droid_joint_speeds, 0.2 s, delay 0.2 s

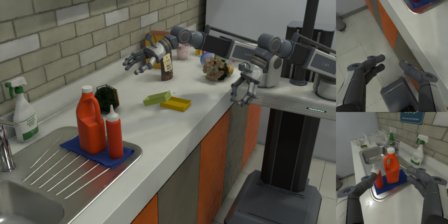R joints 29 111 130 0 -44 89, 697 -529 306, 80 -44 -40, -48 -88 1, 66, tips 0 -42 146, 12 40 146, -12 41 147. L joints -32 112 85 0 -81 89, 558 -143 196, 45 -28 -85, -53 -85 -1, 31, tips 0 25 146, 12 -23 147, -12 -23 147. Torso joints 622. Camera 1762 197 766, -79 -42 -45, -47 88 0

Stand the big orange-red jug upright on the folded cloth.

done
